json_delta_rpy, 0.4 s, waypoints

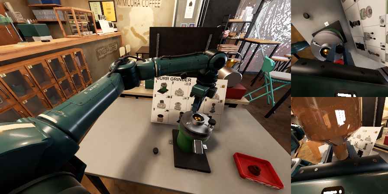R 478 -301 312, 17 98 1, 98 -17 0, 42. L 532 13 218, -1 0 -100, 95 -31 -1, 24. Base. Head 29 35. Camera 107 42 523, 72 39 -57, 48 -88 0

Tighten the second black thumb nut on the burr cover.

{"right": {"position": {"x": -0.3, "y": -0.2, "z": 1.9}, "rotation": {"roll": 0.3, "pitch": -0.2, "yaw": -0.3}, "grip": 0.29}, "left": {"position": {"x": -0.1, "y": -0.3, "z": 0.6}, "rotation": {"roll": 0.1, "pitch": -0.7, "yaw": -50.1}, "grip": 0.13}, "base": {"forward": 0.4, "left": -0.1, "turn_left": 0.0}, "head": {"pan": -0.8, "tilt": -0.8}}
